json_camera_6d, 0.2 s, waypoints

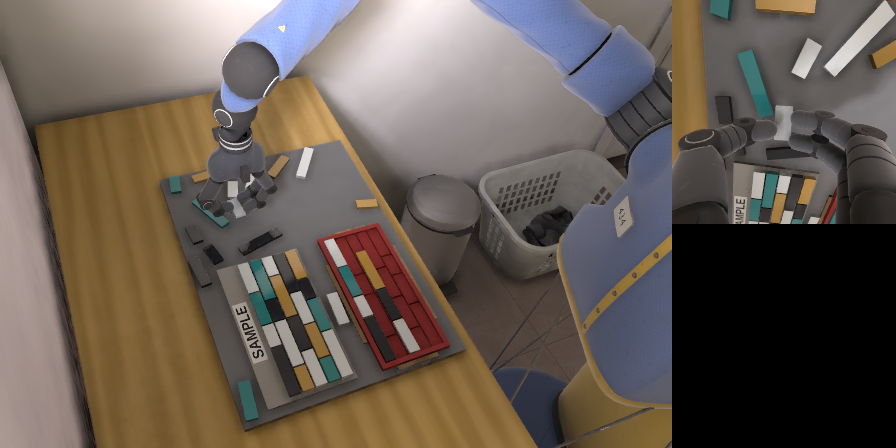R -200 -33 1284, -10 63 77, 87 -32 38, 14, tips 0 -20 159, 15 17 160, -15 17 160. Base. Camera 1033, 9 -64 -76
{"arm": {"position": [-0.200, -0.033, 1.284], "rotation": [-0.484, -0.706, 0.517, 0.869, -0.318, 0.380], "gripper": 0.014, "thumb": [0.000, -0.020, 0.159], "index": [0.015, 0.017, 0.160], "middle": [-0.015, 0.017, 0.160]}, "base": [0.000, 0.000, 0.000]}

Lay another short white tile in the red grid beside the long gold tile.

{"arm": {"position": [-0.150, -0.023, 1.282], "rotation": [-0.525, -0.683, 0.508, 0.846, -0.356, 0.396], "gripper": 0.000, "thumb": [0.000, -0.015, 0.156], "index": [0.015, 0.014, 0.158], "middle": [-0.015, 0.014, 0.159]}, "base": [0.000, 0.001, 0.000]}
